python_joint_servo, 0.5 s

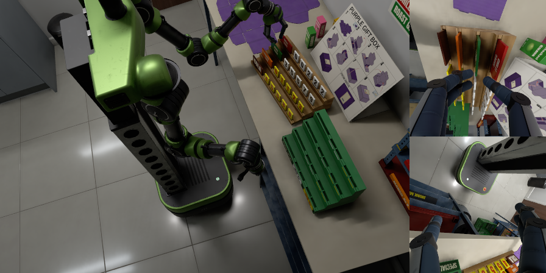R joints 42 -12 135 4 -110 -162, 279 -346 925, -17 46 -87, -52 71 48, 126, tips 0 -75 146, 12 74 147, -12 74 147. L joints -4 21 111 5 -86 -163, 624 134 1035, 10 -27 -96, 99 9 8, 17, tips 0 18 146, 12 -16 147, -12 -16 147. Torso joints 634. Base. Camera 150 -831 2210, 1 46 -89, 94 -30 -15
right.servo_j([0.731, -0.213, 2.351, 0.064, -1.918, -2.824])
right.gripper.move(0.126)
right.move_thumb(0.000, -0.075, 0.146)
right.move_index(0.012, 0.074, 0.147)
right.move_middle(-0.012, 0.074, 0.147)
left.servo_j([-0.073, 0.373, 1.939, 0.095, -1.495, -2.853])
left.gripper.move(0.017)
left.move_thumb(0.000, 0.018, 0.146)
left.move_index(0.012, -0.016, 0.147)
left.move_middle(-0.012, -0.016, 0.147)
torso.move(0.634)
base.move(0.000, 0.000, 0.000)

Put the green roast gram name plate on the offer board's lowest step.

right.servo_j([0.730, -0.213, 2.351, 0.064, -1.916, -2.824])
left.servo_j([-0.066, 0.315, 1.908, 0.101, -1.407, -2.867])
left.gripper.move(0.018)
left.move_index(0.012, -0.017, 0.147)
left.move_middle(-0.012, -0.017, 0.147)
